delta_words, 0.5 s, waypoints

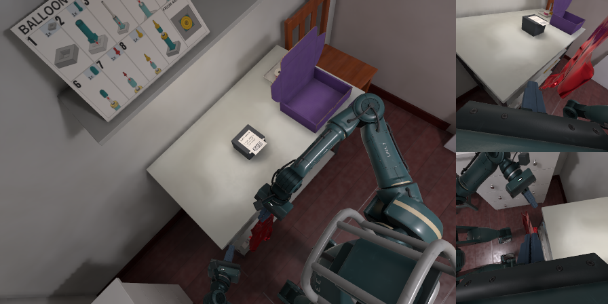R -75 964 217, -45 84 -30, -71 -14 69, 2. L -213 1131 137, 17 52 83, 98 0 -21, 0. Base. Camera 1247, -18 88 43, 98 20 0

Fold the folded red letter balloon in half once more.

R left 50 down 17 away 49 tipaway 6 tipleft 6 close 2 L right 0 B500500500
